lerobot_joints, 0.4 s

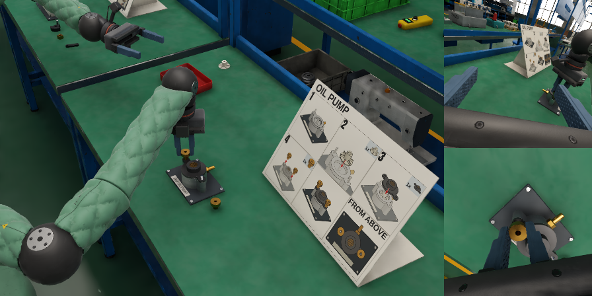R joints 92 51 -79 97 -88 102 -24, 816 -316 79, 1 0 -100, 94 -35 1, 23. L joints 107 47 -102 117 11 -18 -86, 814 6 230, 65 -76 -7, -76 -65 5, 110. Torso joints 470. Camera 536 -1366 966, 27 73 -63, 94 -35 -1
{"right_j1.pos": 91.5, "right_j2.pos": 51.1, "right_j3.pos": -78.5, "right_j4.pos": 96.7, "right_j5.pos": -88.2, "right_j6.pos": 101.7, "right_j7.pos": -23.8, "right_grip.pos": 21, "left_j1.pos": 107.3, "left_j2.pos": 47.1, "left_j3.pos": -101.5, "left_j4.pos": 116.9, "left_j5.pos": 10.7, "left_j6.pos": -18.4, "left_j7.pos": -86.0, "left_grip.pos": 100, "t1.pos": 469.9}

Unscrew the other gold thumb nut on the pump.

{"right_j1.pos": 90.7, "right_j2.pos": 51.0, "right_j3.pos": -77.4, "right_j4.pos": 96.7, "right_j5.pos": -88.7, "right_j6.pos": 102.7, "right_j7.pos": -77.1, "right_grip.pos": 0, "left_j1.pos": 107.2, "left_j2.pos": 47.2, "left_j3.pos": -101.5, "left_j4.pos": 116.9, "left_j5.pos": 10.7, "left_j6.pos": -18.4, "left_j7.pos": -85.9, "left_grip.pos": 100, "t1.pos": 470.2}
